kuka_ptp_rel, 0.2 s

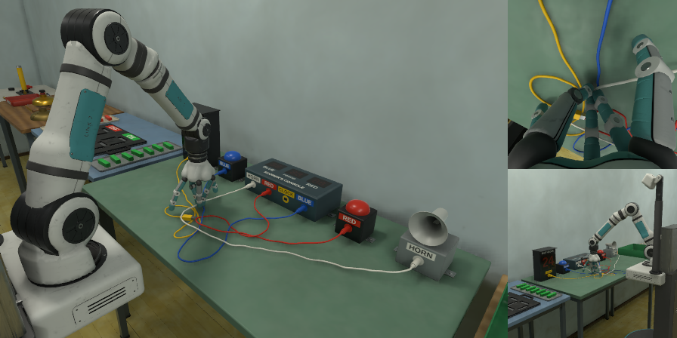R joints -19 21 115 0 44 109, 503 157 28, -1 0 -100, 0 -100 0, 1, tips 0 -10 150, 89 -29 145, 6 5 151, -6 5 151, -89 -29 145. Torso joints 562. Base. Camera -67 -647 582, 65 64 -41, 70 -71 2

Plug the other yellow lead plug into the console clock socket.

PTP_REL {A1 0.21, A2 -2.08, A3 -0.65, A4 0.00, A5 2.74, A6 -0.21}
GRIP(0.0)
